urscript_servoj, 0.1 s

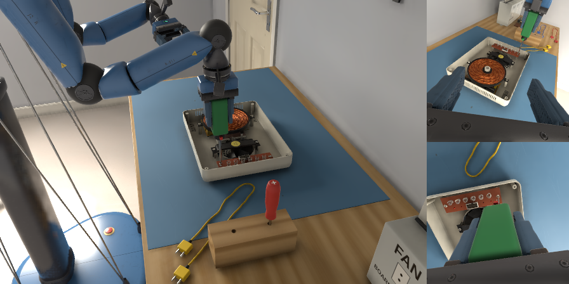R joints 4 14 98 0 -112 -93, 514 -246 195, 1 0 -100, -100 1 -1, 46. L joints 26 2 99 71 -97 98, 485 179 256, 34 -87 -35, -93 -36 -1, 94. Torso joints 832. Base. Camera 322 -1040 690, 18 80 -57, 97 -24 -3
servoj([0.0697, 0.2509, 1.7071, -0.0012, -1.9487, -1.6312]) # right
rq_move(129) # right
servoj([0.4463, 0.0265, 1.7260, 1.2328, -1.7012, 1.7127]) # left
rq_move(0) # left
set_torso([0.832])
set_base([0.000, 0.000, 0.0000])

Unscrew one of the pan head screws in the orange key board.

servoj([0.0675, 0.2643, 1.7512, -0.0032, -1.9920, -1.6385]) # right
rq_move(156) # right
servoj([0.4477, 0.0257, 1.7284, 1.2337, -1.7029, 1.7134]) # left
set_base([0.000, 0.000, -0.0003])
